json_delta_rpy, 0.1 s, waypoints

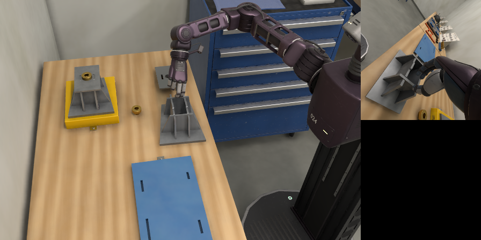R 460 -350 118, 18 -1 -98, 28 96 4, 23, tips 12 22 105, 20 57 105, 6 57 105, -8 34 53, -19 34 48. Base. Camera 841 632 1041, -26 -65 -71, -93 36 2

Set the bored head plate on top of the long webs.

{"arm": {"position": {"x": 0.2, "y": -0.2, "z": 1.9}, "rotation": {"roll": 0.0, "pitch": 0.1, "yaw": 0.0}, "thumb": {"thumb_x": -0.1, "thumb_y": 1.5, "thumb_z": -0.2}, "index": {"index_x": 0.5, "index_y": -0.1, "index_z": 0.3}, "middle": {"middle_x": 0.0, "middle_y": 0.1, "middle_z": 0.0}, "ring": {"ring_x": 0.0, "ring_y": 0.1, "ring_z": 1.4}, "little": {"little_x": 1.0, "little_y": -1.0, "little_z": 2.2}}, "base": {"forward": 0.0, "left": -0.1, "turn_left": 0.0}}
